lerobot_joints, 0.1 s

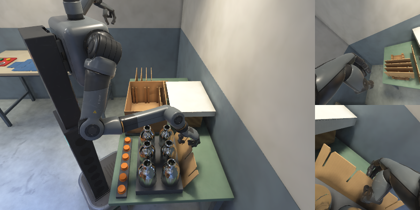R joints -33 12 11 118 4 -60 27, 316 -464 139, -8 5 -100, 79 -60 -9, 31, tips 17 24 107, 26 69 108, 6 74 125, -13 40 67. L joints -4 61 46 132 75 -104 19, 407 449 567, 0 0 -100, -100 0 0, 22, tips 17 -28 123, 25 -66 124, 6 -66 125, -13 -40 67. Torso joints 792. Base. Camera -174 -799 832, 51 61 -61, 77 -64 1
{"right_j1.pos": -33.4, "right_j2.pos": 11.8, "right_j3.pos": 11.1, "right_j4.pos": 118.0, "right_j5.pos": 3.9, "right_j6.pos": -59.7, "right_j7.pos": 27.5, "right_grip.pos": 32, "right_thumb_x.pos": 17.4, "right_thumb_y.pos": 23.8, "right_thumb_z.pos": 107.3, "right_index_x.pos": 26.0, "right_index_y.pos": 69.3, "right_index_z.pos": 108.2, "right_middle_x.pos": 5.6, "right_middle_y.pos": 73.5, "right_middle_z.pos": 124.9, "right_ring_x.pos": -13.1, "right_ring_y.pos": 40.1, "right_ring_z.pos": 66.7, "left_j1.pos": -4.4, "left_j2.pos": 61.5, "left_j3.pos": 45.8, "left_j4.pos": 131.5, "left_j5.pos": 75.3, "left_j6.pos": -104.1, "left_j7.pos": 18.9, "left_grip.pos": 23, "left_thumb_x.pos": 17.0, "left_thumb_y.pos": -27.6, "left_thumb_z.pos": 123.3, "left_index_x.pos": 25.2, "left_index_y.pos": -65.6, "left_index_z.pos": 124.2, "left_middle_x.pos": 5.6, "left_middle_y.pos": -66.2, "left_middle_z.pos": 124.6, "left_ring_x.pos": -13.1, "left_ring_y.pos": -40.3, "left_ring_z.pos": 66.7, "t1.pos": 791.6, "forward.pos": 0.0, "left.pos": 0.0, "turn_left.pos": 0.0}

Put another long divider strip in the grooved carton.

{"right_j1.pos": -33.3, "right_j2.pos": 11.9, "right_j3.pos": 11.1, "right_j4.pos": 117.7, "right_j5.pos": 4.1, "right_j6.pos": -59.7, "right_j7.pos": 27.4, "right_grip.pos": 34, "right_thumb_x.pos": 16.8, "right_thumb_y.pos": 23.0, "right_thumb_z.pos": 108.2, "right_index_x.pos": 27.0, "right_index_y.pos": 74.3, "right_index_z.pos": 106.2, "right_middle_x.pos": 5.6, "right_middle_y.pos": 73.6, "right_middle_z.pos": 124.8, "right_ring_x.pos": -13.1, "right_ring_y.pos": 40.1, "right_ring_z.pos": 66.7, "left_j1.pos": -4.4, "left_j2.pos": 61.5, "left_j3.pos": 45.8, "left_j4.pos": 131.5, "left_j5.pos": 75.3, "left_j6.pos": -104.1, "left_j7.pos": 18.9, "left_grip.pos": 23, "left_thumb_x.pos": 17.1, "left_thumb_y.pos": -26.8, "left_thumb_z.pos": 123.7, "left_index_x.pos": 25.2, "left_index_y.pos": -65.4, "left_index_z.pos": 124.4, "left_middle_x.pos": 5.6, "left_middle_y.pos": -65.7, "left_middle_z.pos": 124.6, "left_ring_x.pos": -13.1, "left_ring_y.pos": -40.3, "left_ring_z.pos": 67.0, "t1.pos": 791.5, "forward.pos": 0.0, "left.pos": 0.0, "turn_left.pos": 0.0}
